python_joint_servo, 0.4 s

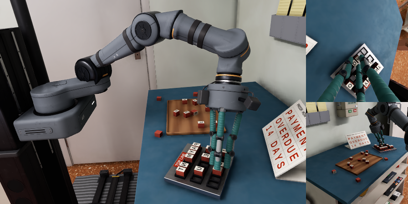R joints -25 52 55 57 -50 83 166, 583 -258 46, -18 -37 -91, -40 -82 41, 26. Torso joints 698. Base. Camera 458 -711 424, -6 92 -39, 100 2 -9
arm.servo_j([-0.444, 0.902, 0.961, 0.998, -0.872, 1.440, 2.891])
arm.gripper.move(0.026)
torso.move(0.698)
base.move(0.000, 0.000, 0.000)

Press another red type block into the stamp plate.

arm.servo_j([-0.436, 0.893, 0.961, 0.993, -0.876, 1.452, 2.885])
arm.gripper.move(0.041)
